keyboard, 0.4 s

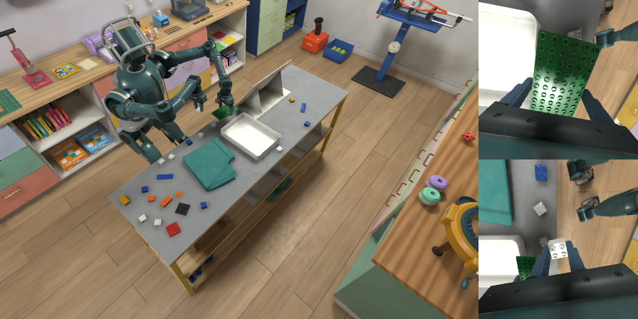R -245 1145 1271, 1 100 1, -87 1 50, 30. L -80 1206 1329, -1 100 0, -69 -1 73, 94. Base. Camera 2114, 1 80 60, 100 -1 0

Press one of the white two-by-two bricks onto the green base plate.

R> x8 L> x8 B 2 -5 3.5
